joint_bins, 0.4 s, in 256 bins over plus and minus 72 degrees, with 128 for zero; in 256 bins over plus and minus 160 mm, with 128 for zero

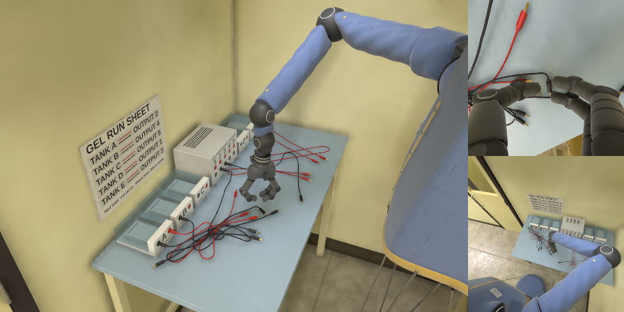R joints 91 36 -125 111 -54 -12 -69, 648 -181 52, 4 5 -100, -65 -76 -6, 17, tips 0 -20 159, 15 19 160, -15 19 160. Torso joints 902. Base. Camera 136 843 1016, 43 -71 -55, -86 -51 -2

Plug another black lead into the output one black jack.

124 129 131 126 127 128 103 28 128 128 128 128 128 128 128 128 128 128 128 128 128
